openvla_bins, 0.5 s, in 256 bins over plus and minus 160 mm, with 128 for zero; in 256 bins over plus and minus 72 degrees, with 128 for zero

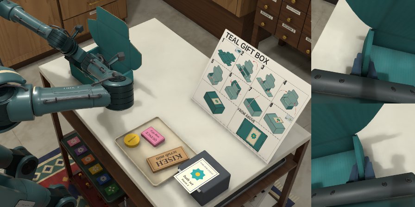R -124 -71 1613, 44 30 85, 68 51 -53, 9. L -270 -173 1724, 43 30 85, 69 50 -52, 9. Base. Camera 1108, -1 -71 -70

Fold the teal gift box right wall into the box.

128 126 126 128 128 128 17 129 126 127 128 128 128 17 128 128 128
